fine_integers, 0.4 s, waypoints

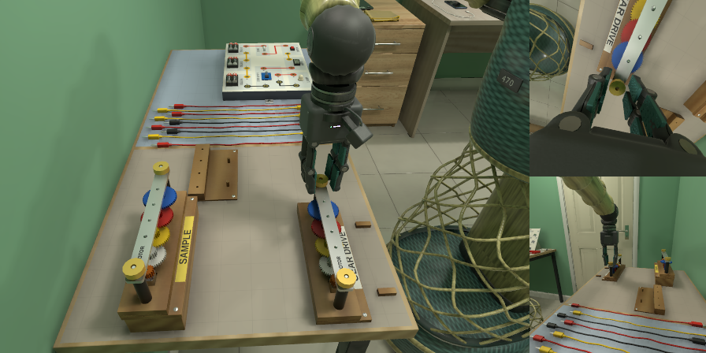R 636 137 104, 0 0 -100, 100 -1 0, 31. Camera 817 577 499, -14 -75 -65, -98 18 1
63566,13659,10438,-22298,-22085,-52,3090

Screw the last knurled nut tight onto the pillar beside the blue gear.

63600,13645,10420,-11431,-29220,-113,3093
